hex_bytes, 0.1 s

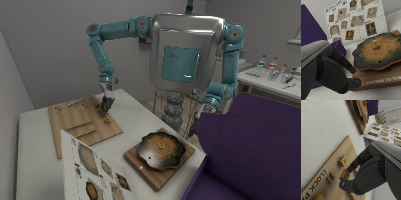R -226 431 625, -37 89 -27, 59 0 -81, 12, tips 15 28 125, 15 65 126, 6 44 67. L 191 411 447, -34 93 -13, 35 25 90, 5, tips 15 -32 124, 16 -61 125, 6 -44 75. Base. Camera 1288, 2 50 87, 100 -5 0

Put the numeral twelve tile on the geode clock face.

7CD8B577B7F67FE7EDFFF800800800800800800800800800800800800800800800F15800800800800800800800800800800800800
